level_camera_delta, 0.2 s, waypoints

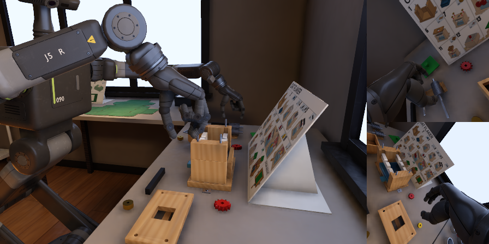R -4 157 475, 0 100 0, 95 0 30, 26, tips 15 26 125, 24 67 125, 6 67 125, -10 40 66, -21 39 59. L 211 275 1037, 0 100 0, -97 0 25, 41, tips 15 -8 124, 15 -85 125, 6 -43 74, -10 -40 66, -22 -39 60. Base. Camera 377, -1 28 96, 100 2 0

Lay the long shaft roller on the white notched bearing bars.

R500500500500501499501t500501500i500499500m500500500r500500500l499500500 L508514514500500500501t500500500i500501500m500500500r500500500l500500500 B500500500
